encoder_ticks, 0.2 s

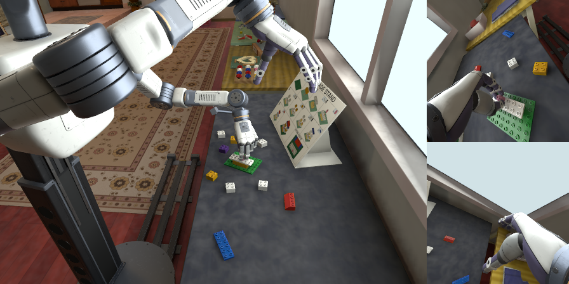R joints 109 3 -84 71 -109 88 -113, 620 76 491, 0 0 -100, 100 0 0, 96, tips 15 -12 123, 21 106 124, 4 106 125, -13 107 122, -28 104 102. L joints 3 39 1 91 73 -76 -63, 465 349 57, 1 -2 -100, -49 87 -2, 7, tips 15 -35 124, 23 -57 125, 6 -57 125, -10 -43 56, -22 -42 51. Torso joints 760. Base. Camera 663 -511 734, -28 77 -57, 95 31 -6
3285,2086,1092,2854,811,3054,760,96,15,-12,123,21,106,124,4,106,125,-13,107,122,-28,104,102,2085,2497,2054,3087,2880,1183,1333,7,15,-35,124,23,-57,125,6,-57,125,-10,-43,56,-22,-42,51,760,0,0,2048

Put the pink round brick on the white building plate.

3285,2086,1092,2854,811,3054,759,96,15,-12,123,21,106,124,4,106,125,-13,107,122,-28,104,102,2087,2496,2053,3081,2881,1185,1328,0,15,-51,119,22,-50,122,5,-48,121,-11,-43,55,-22,-42,51,760,0,0,2048
